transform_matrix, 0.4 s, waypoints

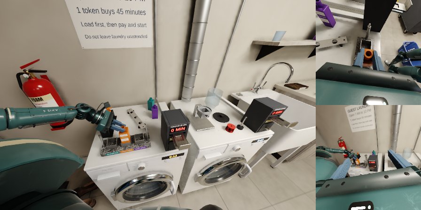R 250 -241 536, 59 80 -7, 81 -59 6, 110. L 399 386 158, 42 -65 -64, -84 -54 0, 23. Base. Head 25 34. Camera 110 37 592, 75 35 -57, 42 -91 0
right matrix: -0.009 0.806 0.591 0.250 0.094 -0.588 0.803 -0.241 0.996 0.063 -0.070 0.536; gripper: 0.110
left matrix: 0.343 -0.842 0.415 0.399 -0.541 -0.539 -0.646 0.386 0.768 -0.003 -0.640 0.158; gripper: 0.023
base: 0.000 0.000 0.000
head: 0.435 0.600

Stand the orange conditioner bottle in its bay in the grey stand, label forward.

right matrix: -0.009 0.806 0.591 0.250 0.094 -0.588 0.804 -0.241 0.996 0.063 -0.070 0.535
left matrix: 0.354 -0.840 0.412 0.399 -0.545 -0.543 -0.639 0.386 0.760 0.002 -0.650 0.148; gripper: 0.012
head: 0.432 0.600
